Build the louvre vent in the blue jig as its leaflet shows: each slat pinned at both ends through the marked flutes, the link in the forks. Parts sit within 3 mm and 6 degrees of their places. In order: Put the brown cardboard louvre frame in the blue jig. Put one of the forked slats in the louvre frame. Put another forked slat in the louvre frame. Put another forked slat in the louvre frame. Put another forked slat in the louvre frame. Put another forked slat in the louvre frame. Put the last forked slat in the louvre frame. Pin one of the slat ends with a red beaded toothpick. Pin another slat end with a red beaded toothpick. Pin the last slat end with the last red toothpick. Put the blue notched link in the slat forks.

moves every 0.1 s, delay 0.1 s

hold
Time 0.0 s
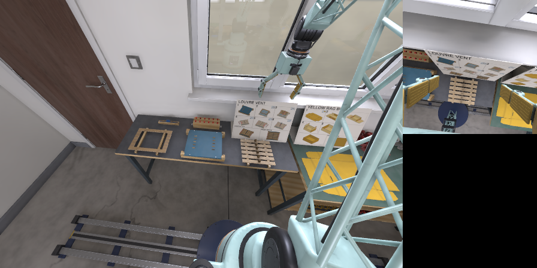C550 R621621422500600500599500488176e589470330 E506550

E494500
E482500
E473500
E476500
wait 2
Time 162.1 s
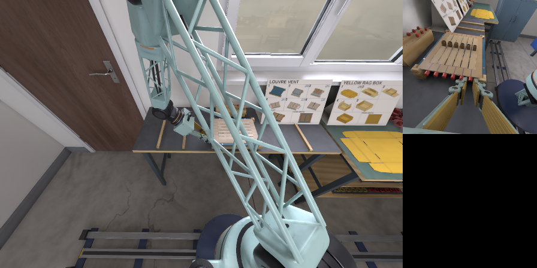C550 R519665378570571500499500400019e484494344 E500550

hold
hold
hold
hold
R496495500
R492488500
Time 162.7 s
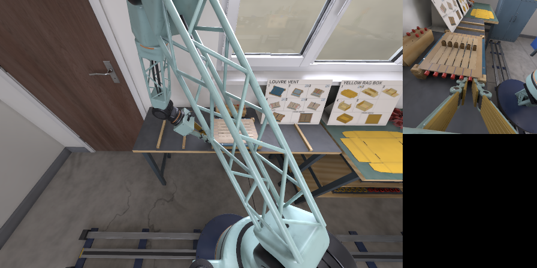C550 R519665378570572500499500400015e484494344 E500550

R493476500
R498469501499499500509
R503470503496496500500
R507479507493492499500
R512488511490487498500
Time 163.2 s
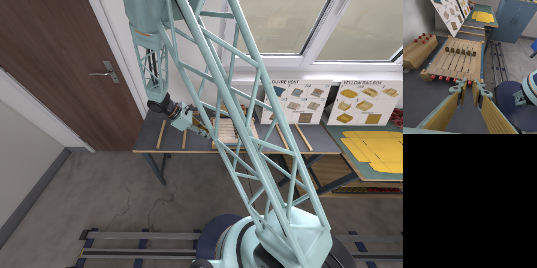C550 R517653379569572500502499400023e488486337 E500550

R515492514487482497500
R518494518484477497500
R521493521481473497500
R524492523479470497500
R525492524478468497500
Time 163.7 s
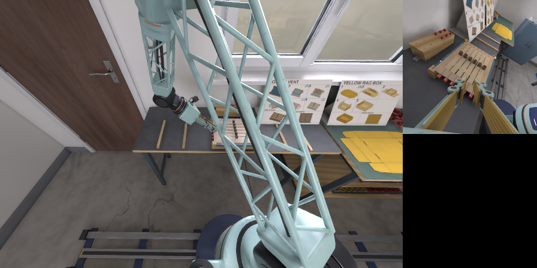C550 R525648387570571506535473410024e495482338 E500550

R526492525477467496500
R527493525477467495500
R526494525478467495500
R526494525478467494500
R525495525478466493500
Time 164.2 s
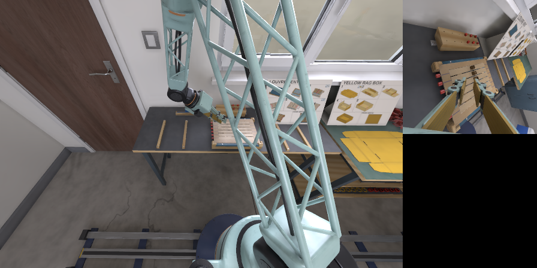C550 R539644399568572515571441462024e506478339 E500550

R526496525478466492500
R526496525479467491500
R525497525480467490500
R525498525480467490500
R525498524479467490500
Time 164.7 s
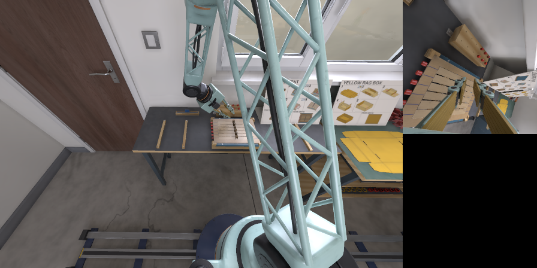C550 R553642412565572525564431532024e517476342 E500550

R524499524480468489500
R523500523481470489500
R522501522482471489500
R523501521483472489500
R522501520484472488500
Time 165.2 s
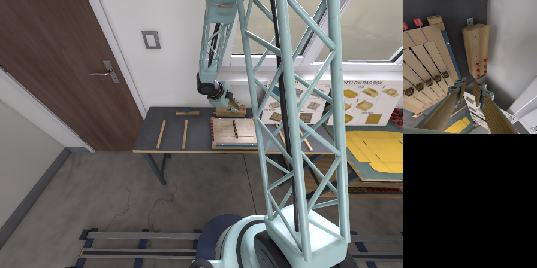C550 R566642424562572532520446582024e528476345 E500550

R521502521484472488500
R520502520484473488500
R519502519485475488500
R518502517487477489500
R516502515488480491500
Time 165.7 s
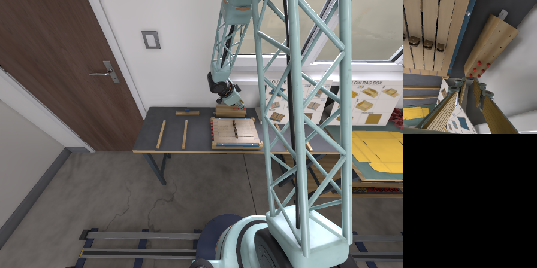C550 R577643434559571539469476592024e536478349 E500550

R513503513490483493500
R511504511492485494500
R508508508494489495500
R506512506496492496500
R503513503498495498500
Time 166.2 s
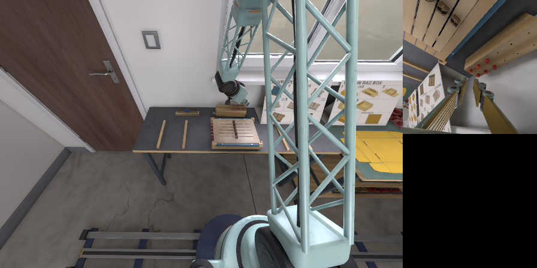C550 R584645441556571542441498581024e543480352 E500550

R502510500
R500506500
hold
hold
hold
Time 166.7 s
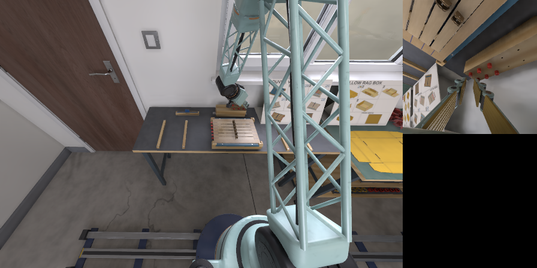C550 R585649442555571544438500578024e543483355 E500550

hold
R500505500
R500511500
R501513500
R501510500
R500505500
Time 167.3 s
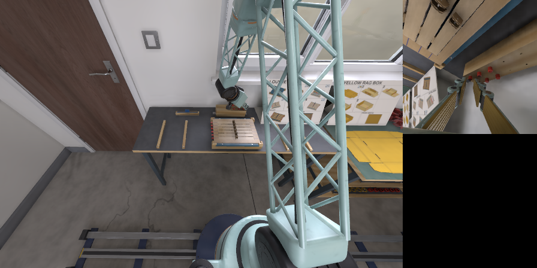C550 R585653441555571544438500578024e543485357 E500550

hold
hold
R500500500500500500476
hold
hold
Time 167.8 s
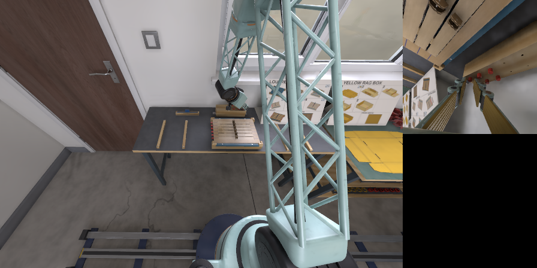C550 R585654441556571544438500579020e543486358 E500550

hold
hold
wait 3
R500491500
R500481500
R500466500
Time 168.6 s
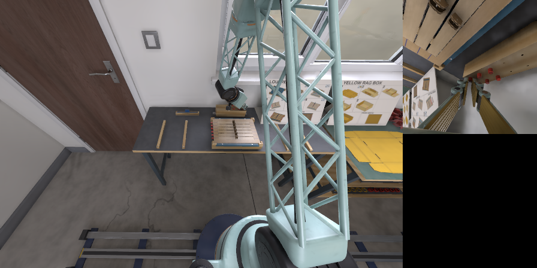C550 R585653441556571544438500578011e543485358 E500550

R501458501
R503461499498502502500
R506473498496504505500
R511488496494506508500
R514495495493507511500
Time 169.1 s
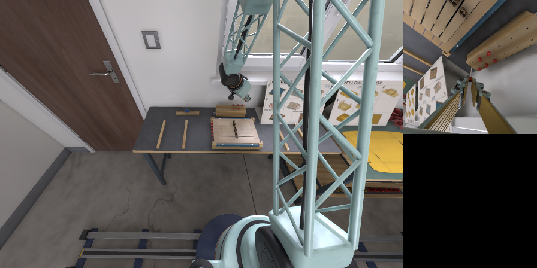C550 R586636441554574541440500580011e546473345 E500550

R516501494492508512500
R515502494492508513500
R515503494493508513500
R516503493493508513500
R516504492492508514500
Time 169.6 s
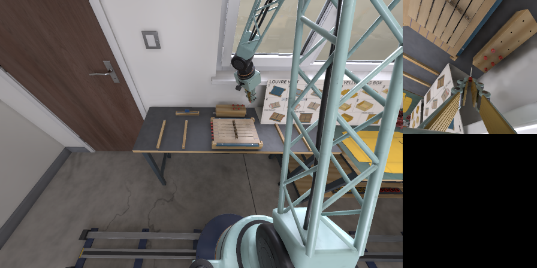C550 R593635438542588524452499588011e557471342 E500550

R517505491492508515500
R519507490492509517500
R521509488492509518500
R522510486491510520500
R523512483492510523500
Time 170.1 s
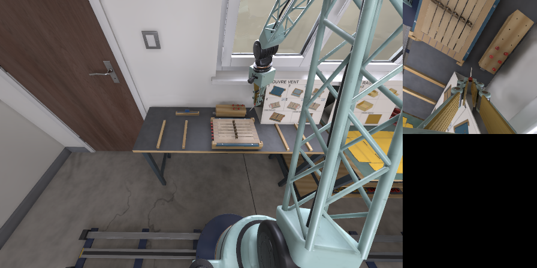C550 R602638433519598507466500594011e573473344 E500550

R524514481492511525500
R525517478493511527500
R524519477494511529500
R523519475496510529500
R520519476498510529500
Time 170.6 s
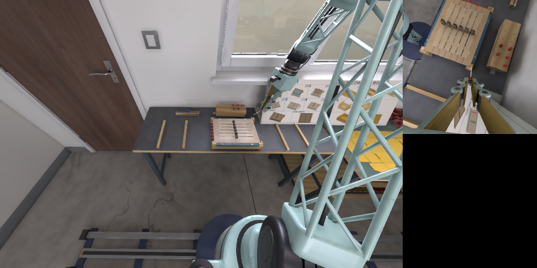C550 R614645423477597495484501599011e600482347 E500550

R517518478498509526500
R514518480498508524500
R510518482498507520500
R506519484498506517500
R502522488499504512500
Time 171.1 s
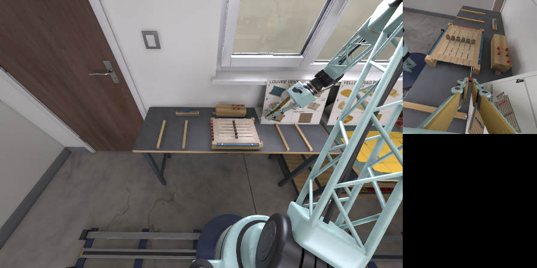C550 R622654413439579500499499600011e629499348 E500550

R499524492499502507500
R498520496499501503500
R498513498
R499506499
hold
